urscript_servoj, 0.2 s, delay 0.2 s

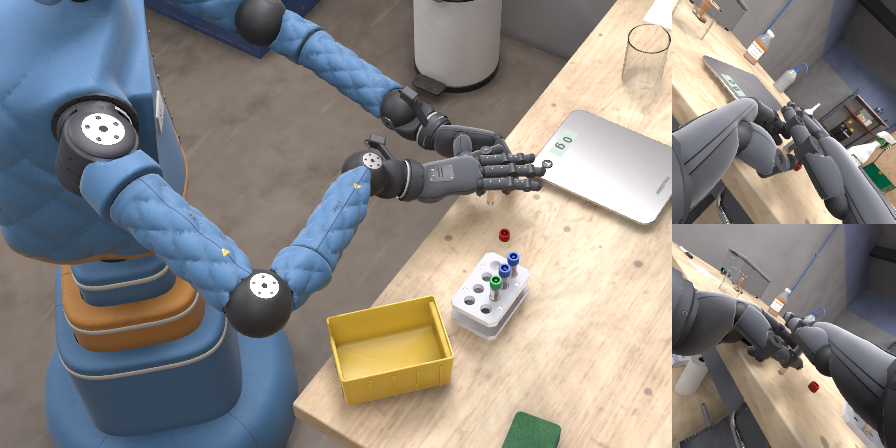R joints 74 55 -83 112 5 -61 88, 641 -266 14, 51 0 -86, 85 -12 51, 28, tips 58 103 74, 33 143 96, 6 153 102, -22 144 97. L joints 68 -15 -74 36 46 5 96, 654 -264 40, 3 -99 -10, -100 -3 0, 25, tips 16 -26 124, 25 -67 125, 6 -68 125, -13 -40 67. Torso joints 307. Camera 314 -1375 1409, 5 62 -78, 98 -17 -7
servoj([1.2890, 0.9640, -1.4426, 1.9462, 0.0895, -1.0581, 1.5384]) # right
rq_move(180) # right
set_thumb([0.058, 0.103, 0.074]) # right
set_index([0.033, 0.143, 0.096]) # right
set_middle([0.006, 0.153, 0.102]) # right
set_ring([-0.022, 0.144, 0.097]) # right
servoj([1.1949, -0.2681, -1.2961, 0.6312, 0.7969, 0.0912, 1.6712]) # left
rq_move(189) # left
set_thumb([0.016, -0.026, 0.124]) # left
set_index([0.025, -0.067, 0.125]) # left
set_middle([0.006, -0.068, 0.125]) # left
set_ring([-0.013, -0.040, 0.067]) # left
set_torso([0.307])

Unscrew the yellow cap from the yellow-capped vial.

servoj([1.2662, 0.9660, -1.4222, 1.9424, 0.0808, -1.0279, 1.5877]) # right
set_index([0.033, 0.145, 0.095]) # right
set_middle([0.006, 0.153, 0.101]) # right
set_middle([0.006, -0.067, 0.125]) # left
set_ring([-0.013, -0.040, 0.066]) # left
